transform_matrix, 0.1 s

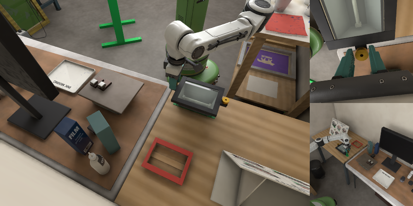R 497 -630 132, 0 0 -100, 52 -85 0, 34. Base. Camera 872 -969 692, -49 31 -81, 56 83 -3
matrix: 0.852 0.523 0.004 0.497 0.523 -0.852 0.000 -0.630 0.004 0.002 -1.000 0.132; gripper: 0.034
base: 0.000 0.000 0.000

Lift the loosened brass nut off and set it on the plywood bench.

matrix: 0.999 0.053 0.004 0.497 0.054 -0.999 -0.002 -0.630 0.004 0.002 -1.000 0.133
